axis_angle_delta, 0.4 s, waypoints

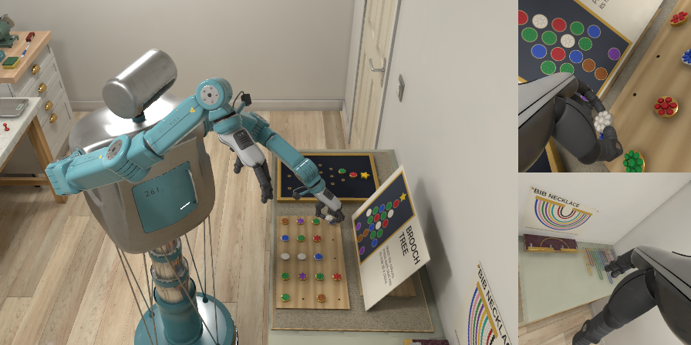R 505 56 621, 0 0 -100, 100 0 0, 96, tips 15 -12 123, 21 106 124, 4 106 125. L 338 511 55, 0 0 -100, -88 -47 0, 14, tips 17 -26 106, 18 -66 108, 6 -45 63. Base. Camera 1201 -436 1386, -61 45 -65, 61 79 -3

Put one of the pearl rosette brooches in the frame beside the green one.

right position: 0.0 0.0 0.0
left position: -9.3 11.2 0.0; rotation: -0.01 0.01 1.00 12.1; gripper: 0.0; thumb: 0.0 -0.4 -0.2; index: 0.0 0.6 -0.2; middle: 0.0 0.0 0.0
